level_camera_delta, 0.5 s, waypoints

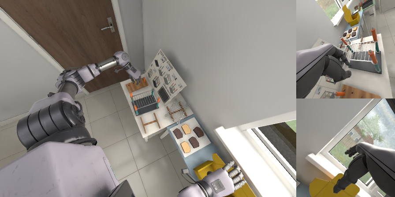R 339 594 -83, 65 74 16, 66 -65 37, 96, tips 15 -12 123, 26 105 124, 5 106 125, -16 106 122, -40 102 103. L -99 722 485, 1 100 -3, -88 3 48, 7, tips 15 -30 124, 22 -62 125, 5 -43 74, -11 -40 66, -27 -38 59. Base. Head 55 65. Camera 1722, 0 90 43, 100 0 0

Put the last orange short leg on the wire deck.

R500500500 L532547576501433502499t499500500i500500500m500499499r500500500l500500500 B500500500 E499500
